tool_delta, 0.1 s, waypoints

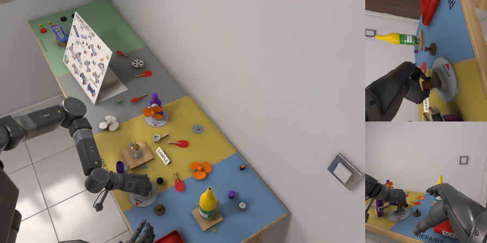R -164 1035 377, 5 57 82, 73 -58 36, 96, tips 15 -12 123, 21 106 124, 4 106 125, -13 107 122, -28 104 102. L -150 1130 615, 29 73 62, -92 3 39, 9, tips 7 -31 122, 15 -66 125, 7 -45 62, -10 -43 56, -22 -42 51. Base. Camera 1168, 0 77 64, 100 0 0

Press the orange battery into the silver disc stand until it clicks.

R499501501500500500500t500500500 L501500501497500502491t510481494i504523492m500500500r500500500l501501500 B500500500
